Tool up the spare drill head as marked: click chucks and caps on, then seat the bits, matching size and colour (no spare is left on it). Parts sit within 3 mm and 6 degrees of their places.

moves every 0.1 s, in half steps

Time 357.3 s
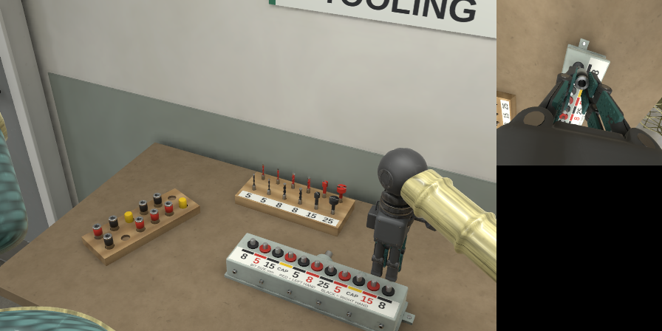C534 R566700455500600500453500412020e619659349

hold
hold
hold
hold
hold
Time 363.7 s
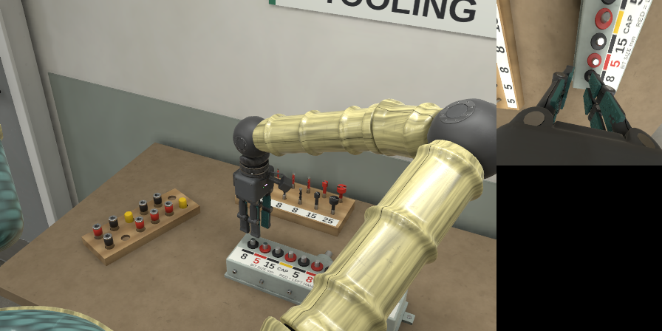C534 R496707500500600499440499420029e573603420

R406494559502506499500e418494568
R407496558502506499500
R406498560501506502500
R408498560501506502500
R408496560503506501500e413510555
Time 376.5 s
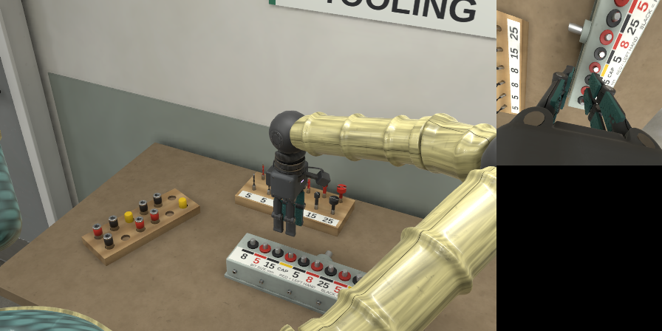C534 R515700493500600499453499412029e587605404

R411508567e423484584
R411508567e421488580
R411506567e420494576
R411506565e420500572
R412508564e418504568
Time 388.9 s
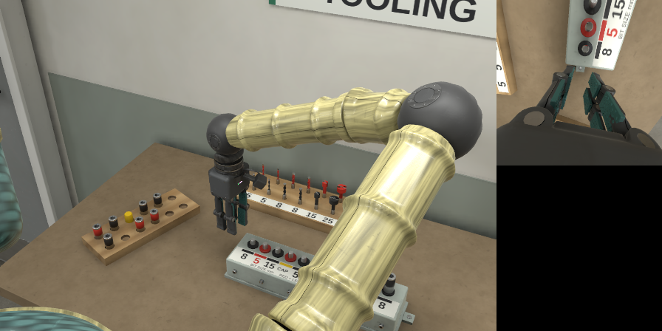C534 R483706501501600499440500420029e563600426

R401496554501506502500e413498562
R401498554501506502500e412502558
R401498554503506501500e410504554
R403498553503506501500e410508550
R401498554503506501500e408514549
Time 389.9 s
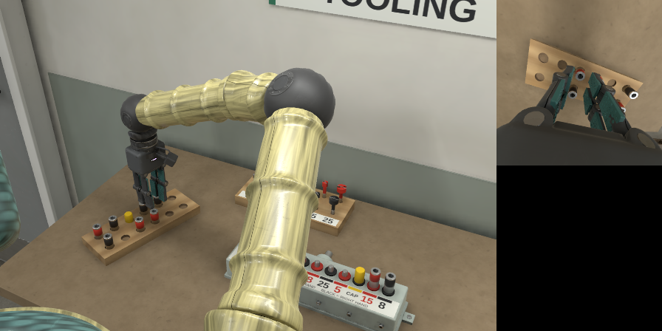C534 R434709528500600499432499427029e517607452

R491528508
R501516502
R502506499
R500502500
R500502500
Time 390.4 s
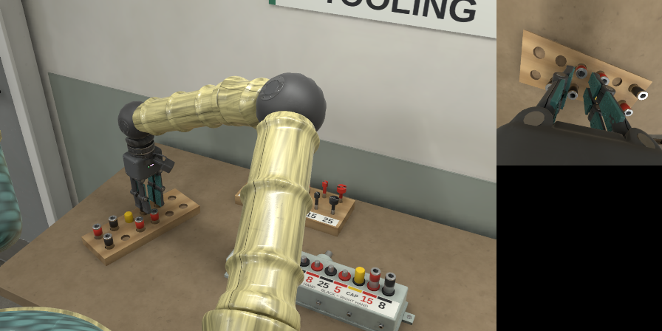C534 R432713529500600500432499427029e514609454

hold
hold
hold
hold
R499506498
R499516498
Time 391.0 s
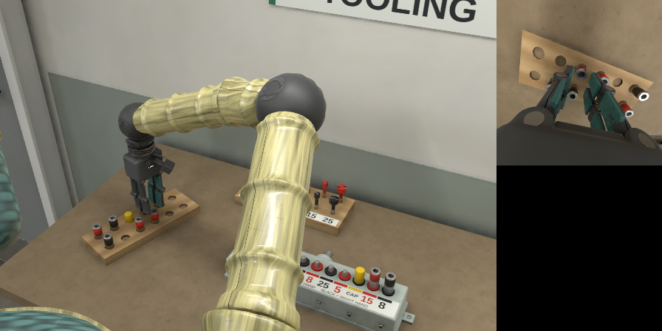C534 R432714529500600500432500427029e514609454

R499530498
R500538500e500522509
R500532500e499518507
R500522500e500512504
R499512498e499508503
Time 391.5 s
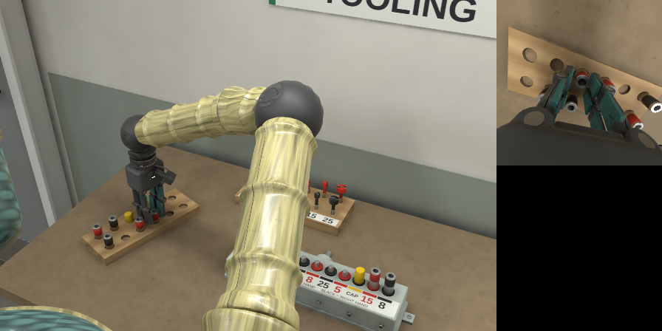C534 R432722529500600500432499427029e514613456

R499508498e500502500
Re500502500
hold
hold
R500498500500500500471
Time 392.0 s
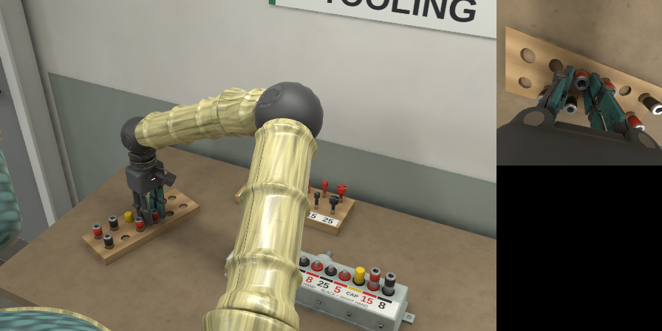C534 R432723529500600500432500427028e514614456

hold
hold
hold
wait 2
R498488501
R500474500
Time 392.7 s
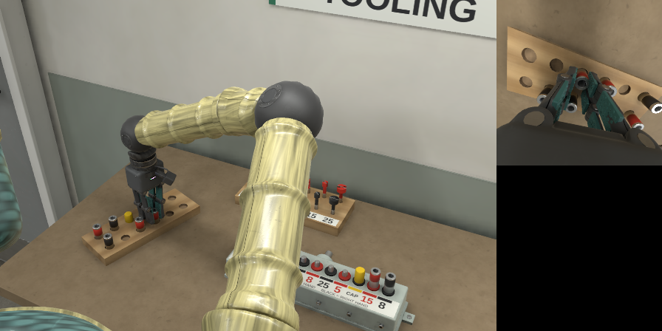C534 R432721529499600500432499427020e514614456

R501450497
R508434494e517466484
R530430483e540462476
R556446469500496500500e561462469
R578464459500494500500e580466463
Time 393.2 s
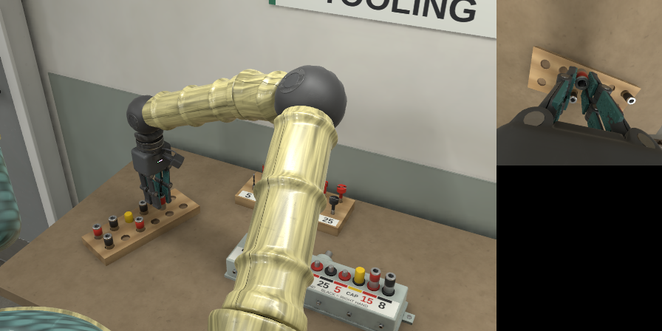C534 R441706524499600501433500426020e522604450

R588478453499494498500e587476460
R593486449497494499500
R593486449497494499500
R593486449498494501500e589486448
R593486449500494500500e590492446
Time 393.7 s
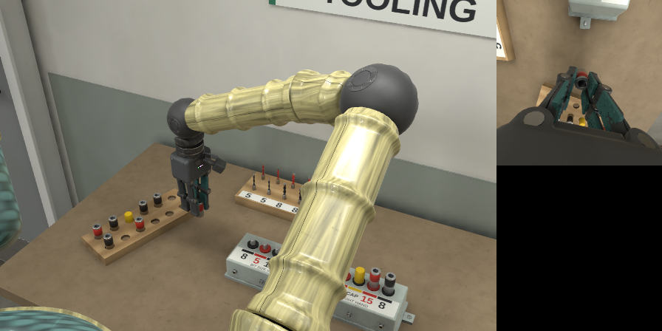C534 R463703512499600500437500423020e546599437

R593486449499494498500e588494442
R593486449497492499500e585496439
R591486449497492499500e583502435
R591484449499494498500e583506431
R595486448499494498500
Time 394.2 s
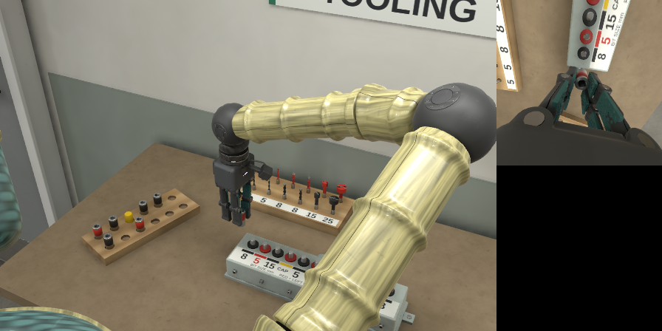C534 R488699498500600501441500419020e570599420

R595486448497494499500
R593486449497494499500e578518423
R592486451499494498500e577526421
R594486450499494498500e575532417
R593486449498494501500
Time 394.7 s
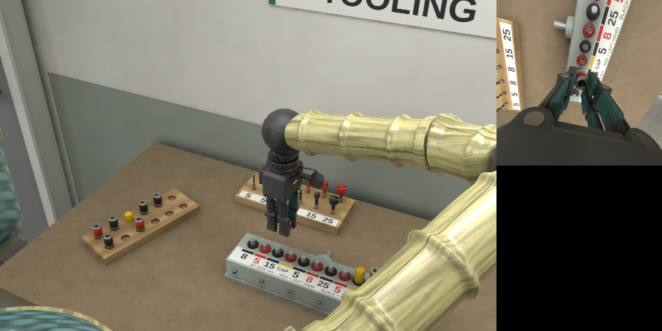C534 R516695484499600501447500415020e591604398

R593486449497492499500
R591486449499492498500
R590488452499494498500e560560413
R585494454499496498500e554572420
R567516464499496498500
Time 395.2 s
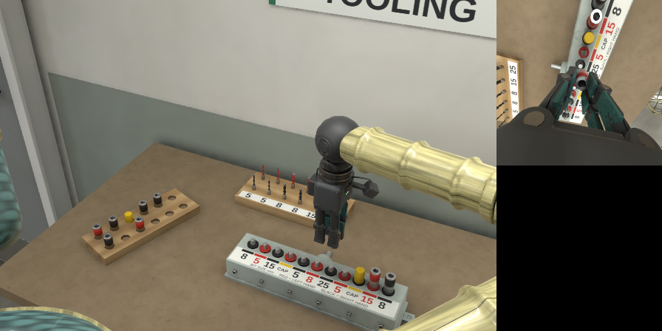C534 R540693471499600501451500413020e608620374

R544538476
R521540489497498497500
R507528495
R499514498
R497506499
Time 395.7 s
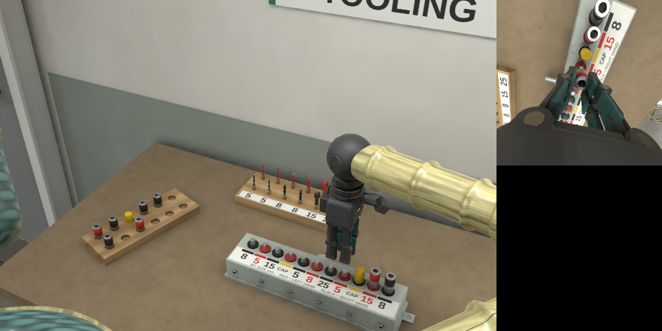C534 R544700468500600499453499412020e611626370

hold
hold
hold
hold
R500508500
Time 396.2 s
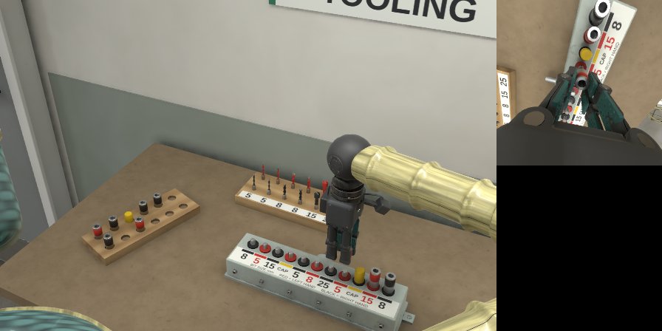C534 R544701468500600500453500412020e611626370

R500518500
R500528500
R500530500
R499530498
R497528499
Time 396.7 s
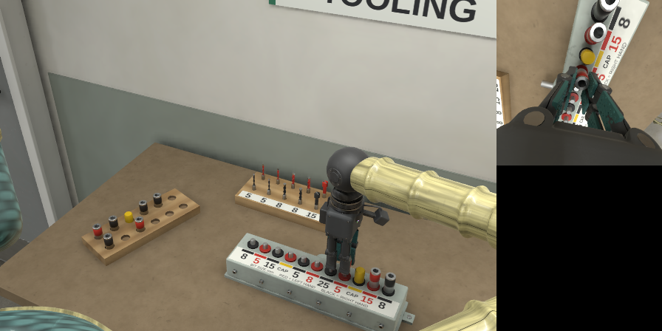C534 R545709468500600499453499412020e611627371

R498528501
R500526500
R500526500
R500534500501500502500
R500536500
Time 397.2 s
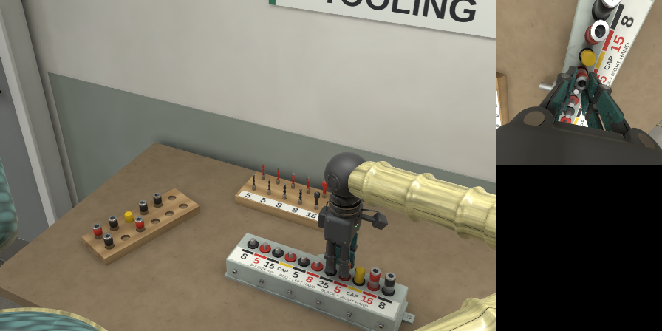C534 R545710468501600500453501412020e611626372

hold
hold
R500516500
R500498500e508518488
R500494500e504514494
hold
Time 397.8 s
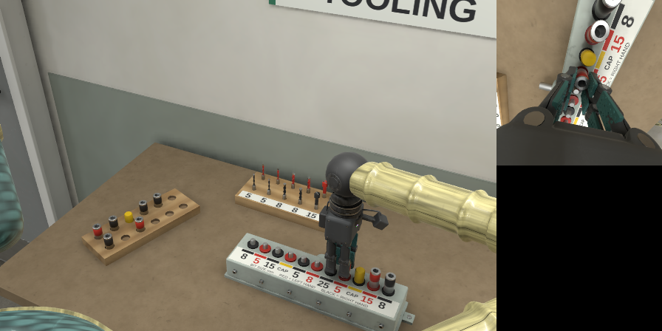C534 R545710468500600500453500412020e611629371

hold
hold
hold
R498494501500500500510
R498494501500500500509
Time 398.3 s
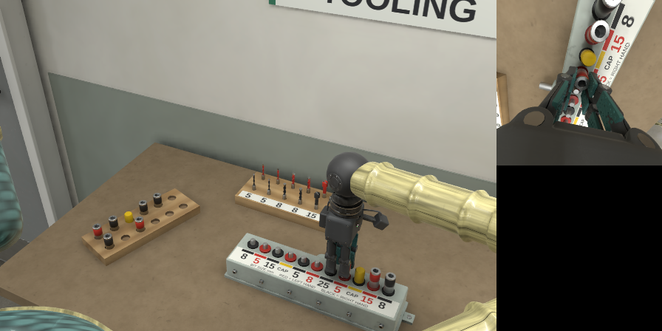C534 R545710468500600500453500412023e611628371

hold
hold
hold
R494494502
R484486509
R465488524
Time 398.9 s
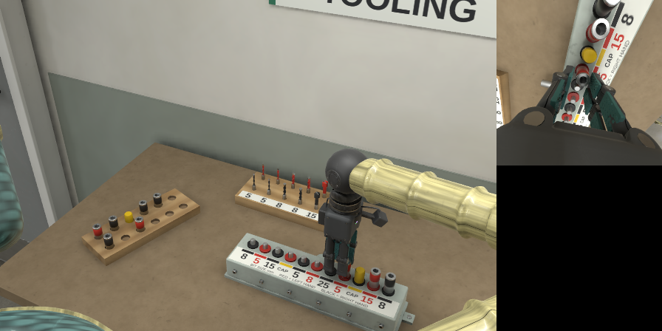C534 R543708469500600500453500412029e611627372

R442494538500502500500
R424498551500504500500
R412498558e439442594
R408498560502502499500e431452598
R408500560500504500500e430460594
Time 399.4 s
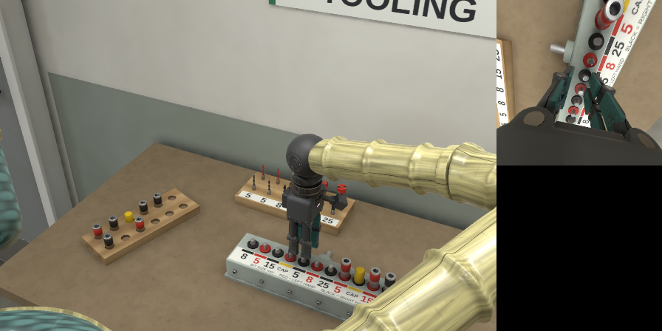C534 R524708483500600500451500413029e596611395

R407498562e426466591
R407498562503502501500e424472586
R409498561503502501500e423478579
R409498561501504502500e421484578
R407498562e421490574
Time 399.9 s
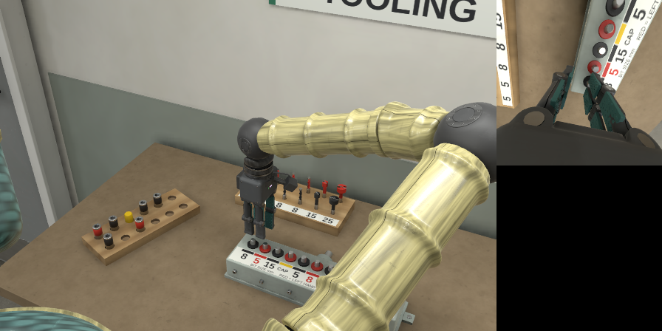C534 R499708499500600499448499414029e575604418

R407500562502504499500e417492571
R409498561e418498566
R409498561e416502563
R410498563501502502500e416504558
R410498563501504502500e415510556
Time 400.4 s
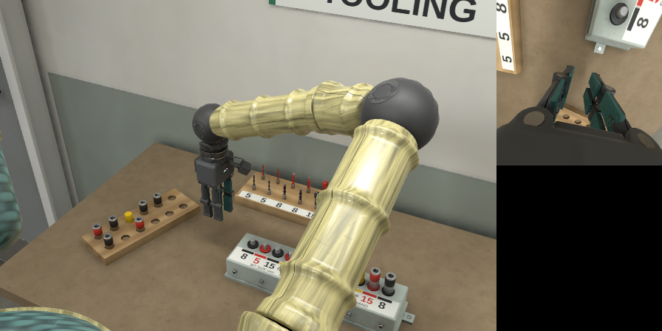C534 R474708516500600499447499415029e552604437

R409498561e412512554
R409498561502504499500e410516550
R409498561e409520546
R410498563503502501500e407520543
R410498563503504501500e406526541
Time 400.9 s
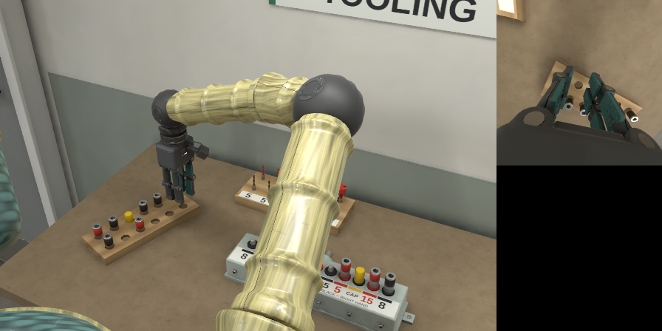C534 R452707531500600499444499417029e527608450

R411500561e405530537
R424510551e417532530
R443518540502502499500e433532522
R467524525
R488524512
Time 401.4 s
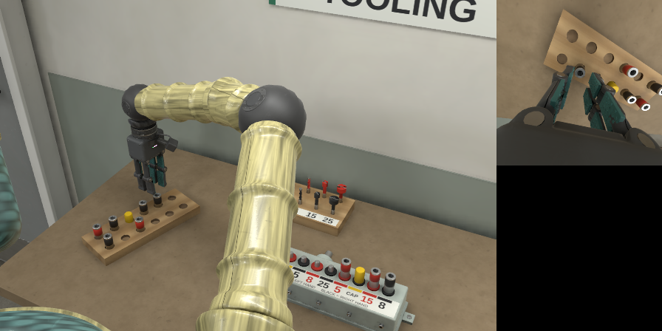C534 R432711545500600499442499418029e506617458

R499516503
R502506499
hold
hold
hold
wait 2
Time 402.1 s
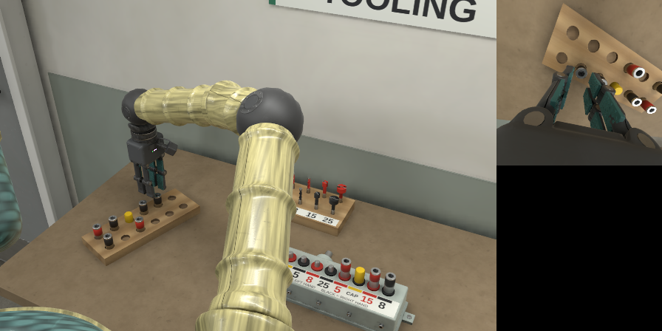C534 R431713545500600500442500418029e506618458

R502500499
hold
hold
hold
R500508500
R502516499
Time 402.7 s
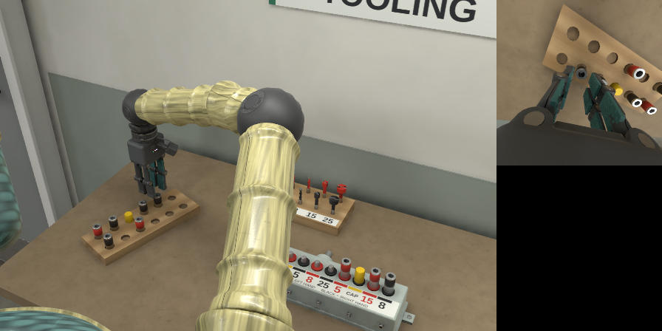C534 R432714545500600500442500418029e506618458

R502530499
R500538500
R499534498
R499524498
R499512498e503512503
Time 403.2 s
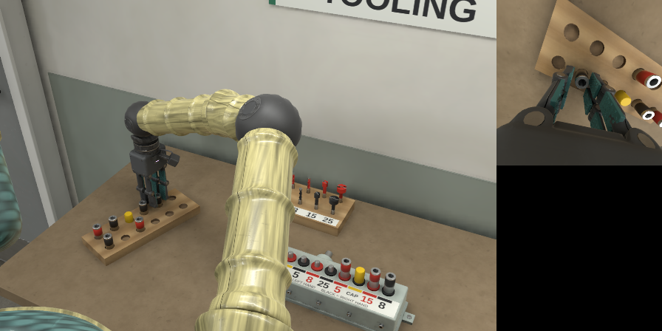C534 R432722545500600500442500418029e505622459

R500506500
hold
R500502500
R499500498500500500471
hold
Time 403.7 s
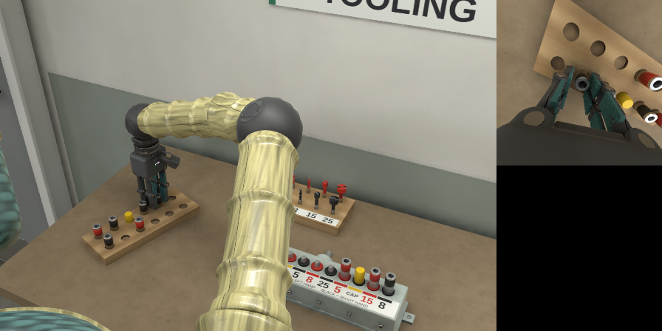C534 R432723545500600500442500418029e506623460

hold
hold
hold
hold
R498486501
R500470500
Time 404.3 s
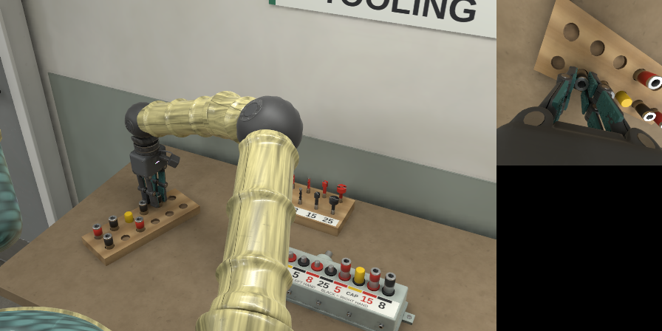C534 R432721545500600500442500418019e506623459

R503444497
R513428490
R537432475e551456478
R561450456500498500500
R583470444498496501500
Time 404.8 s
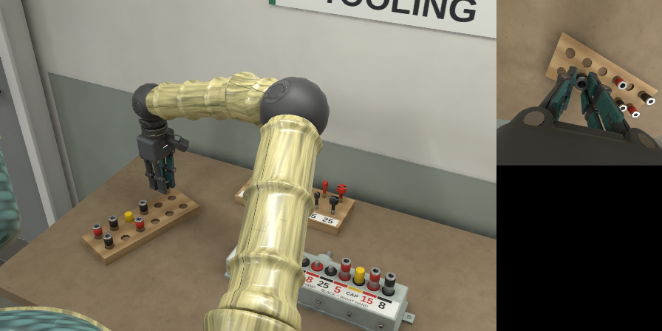C534 R442706538500600501443501418019e516611454

R592482436
R593488433498498501500e604470453
R593486433497496499500e604476448
R594486435497496499500e597480447
R594488435e595482443
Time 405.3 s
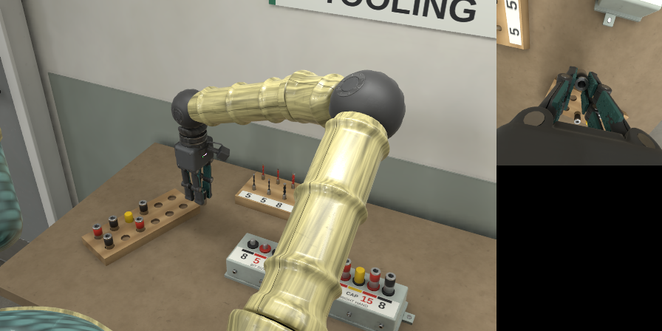C534 R467702521500600501445500416019e543603441

R593488433499496498500e594486440
R593486433
R593488433498496501500
R593488433e589500429
R594488435497498499500e587506425
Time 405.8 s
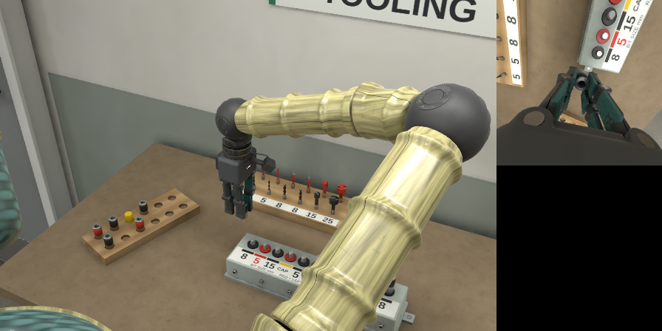C534 R492699504499600501448500415019e568600423

R594486435497496499500e584510422
R594486435e584518418
R593486433499496498500
R593488433
R591488434497496499500e576534408
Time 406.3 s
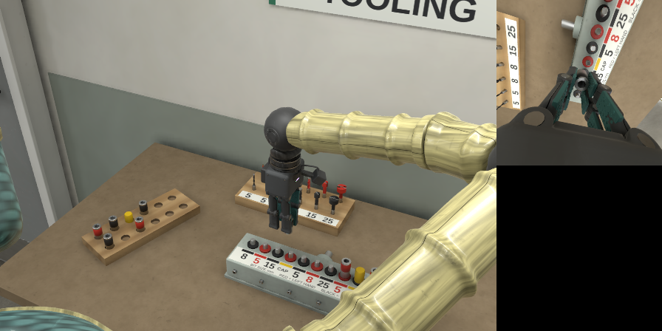C534 R517696486499600501450500413019e590605400

R592486436e575550406
R591490439499498498500e570554404
R577506447499498498500
R556522458
R532530477497498499500
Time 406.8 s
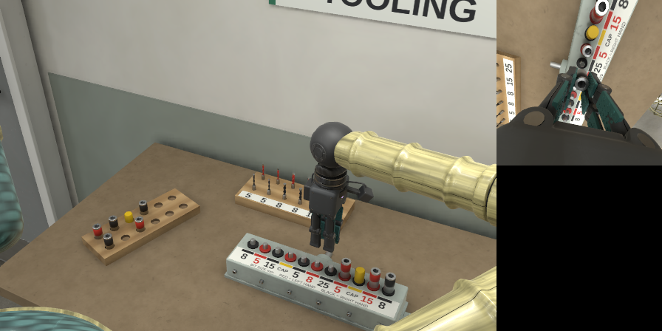C534 R536696473499600500452500412019e607619377

R512530493
R502518499
R499508498
hold
hold
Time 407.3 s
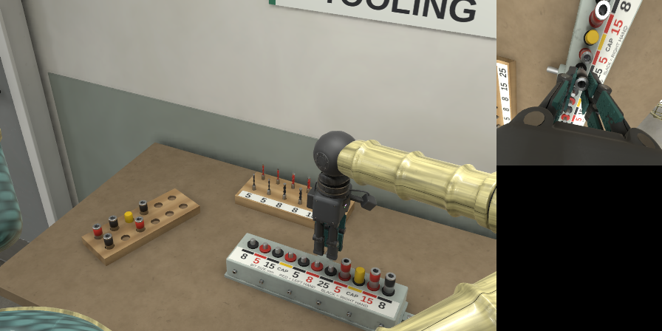C534 R538701472499600500453499412019e608621376

hold
hold
hold
hold
R496500500
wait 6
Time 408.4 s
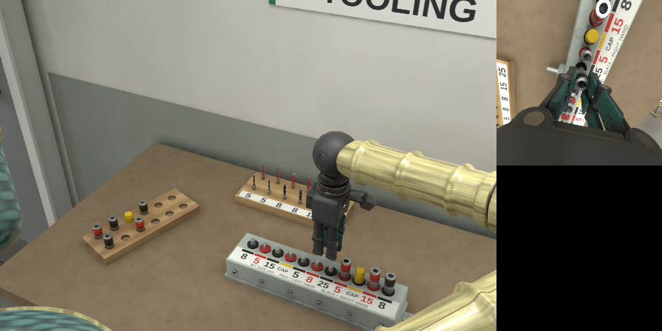C534 R538701472499600500453499412019e608620377

R497506499
R499516498
R499526498
R500530500
R498530501
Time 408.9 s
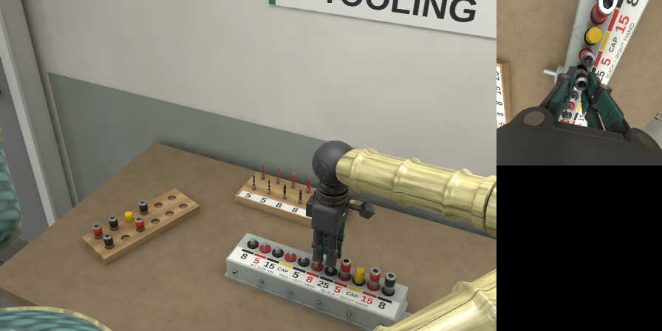C534 R538706472500600499453499412019e607621378

R497528499e501512506
R497526499
R500526500
R500526500
R500532500
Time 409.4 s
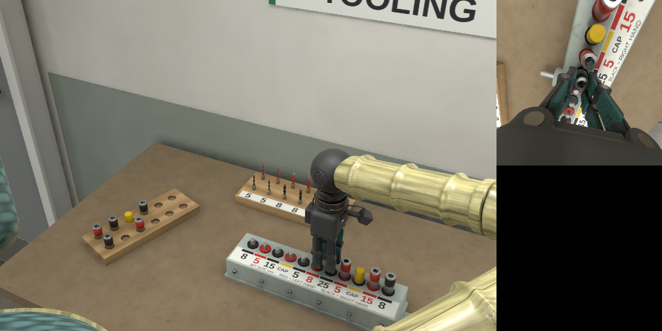C534 R538710472500600500453500412019e607622379

R500534500
hold
hold
R500514500
R500498500
R500494500
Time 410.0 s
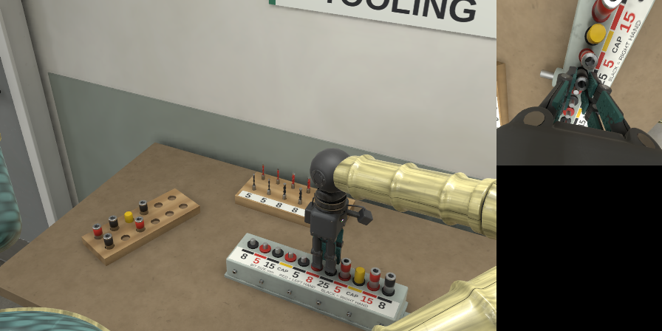C534 R538711472501600500453500412019e607622379

hold
R498494501
hold
hold
R498494501500500500510
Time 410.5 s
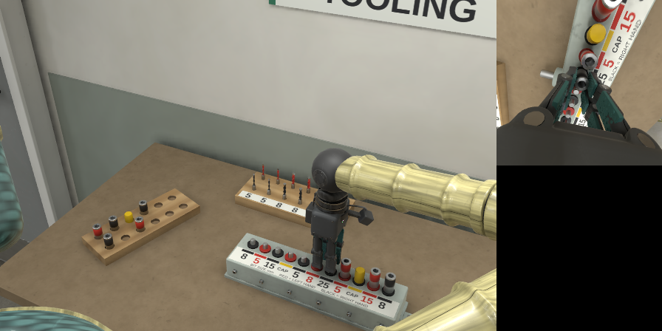C534 R538710472499600500453499412019e607622378

hold
hold
hold
R496496500
R490488502
R474486509502502499500
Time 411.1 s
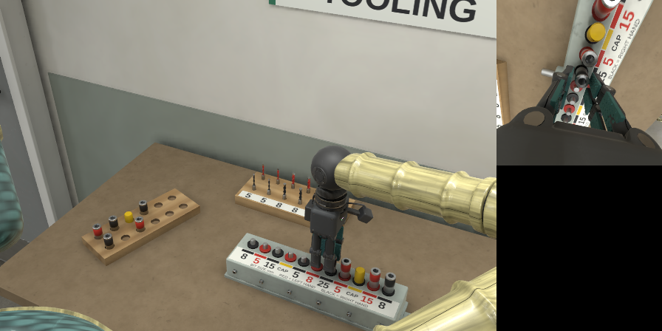C534 R537709472499600500453499412029e607621379

R450492520502504499500e472470545
R427498532500504500500e456458569
R408500540498506501500e440452587
R400500541500508500500e433454590
R398498542500508500500e429460588
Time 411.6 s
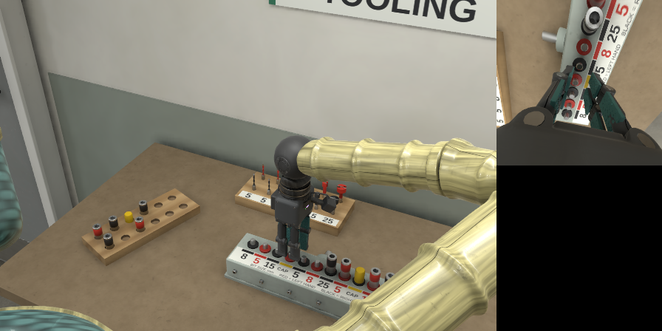C534 R517708481500600500448500414029e594610397

R398498542500506500500e426464585
R399498544503506501500e423470579
R399498544503506501500e422476576
R397498545501506502500e419480575
R399500544501508502500e417484571
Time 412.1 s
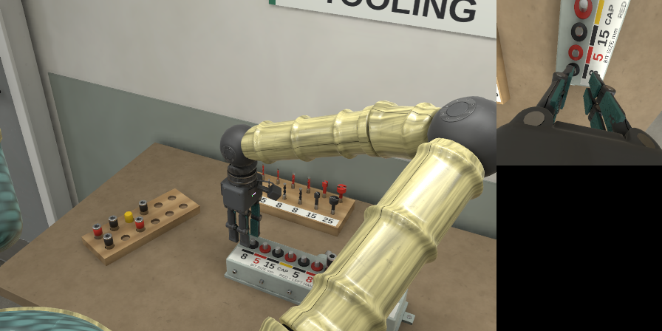C534 R490708492500600499444500417029e573602419

R399500544501508502500e416488567
R399498544500506500500e416494563
R399498544502506499500e414496559
R399500544503508501500e412496554
R399498544503508501500e411502552
